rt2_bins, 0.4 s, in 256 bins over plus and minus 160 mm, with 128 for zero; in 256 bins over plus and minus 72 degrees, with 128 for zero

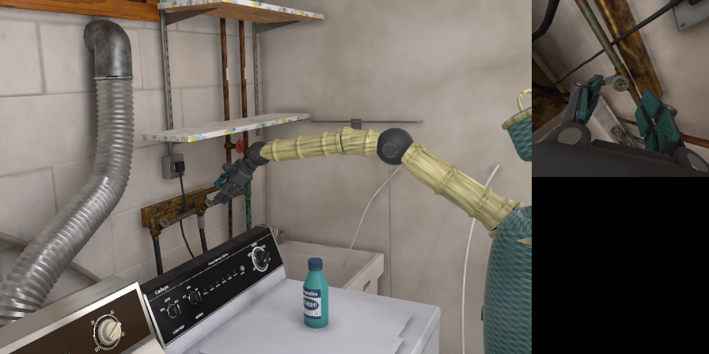R 1154 -178 279, 75 0 -66, 47 -71 53, 65. Camera 32 1423 708, 49 -85 -19, -87 -50 -3

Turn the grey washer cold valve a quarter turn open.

0 136 129 123 127 129 129 107
